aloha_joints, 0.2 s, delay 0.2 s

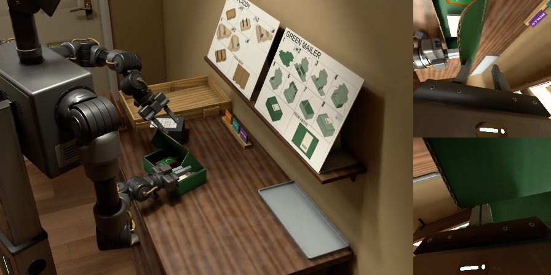R joints -3 7 -53 92 59 0 7, 489 -132 882, 99 -11 -4, 11 99 2, 2. L joints 71 20 -81 112 -60 -35 64, 503 -29 1016, 36 -53 -77, 89 -6 45, 46. Torso joints 840. Base. Camera -452 -1229 1969, 58 61 -55, 72 -69 0
[1.234, 0.347, -1.415, 1.962, -1.054, -0.612, 1.110, 0.41, -0.054, 0.121, -0.925, 1.597, 1.035, -0.009, 0.124, 0.02, 0.840, 0.000, 0.000, 0.000]

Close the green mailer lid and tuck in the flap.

[1.149, 0.356, -1.444, 1.980, -0.992, -0.690, 1.045, 0.46, -0.052, 0.117, -0.923, 1.595, 1.039, -0.012, 0.118, 0.00, 0.840, 0.000, 0.000, -0.001]
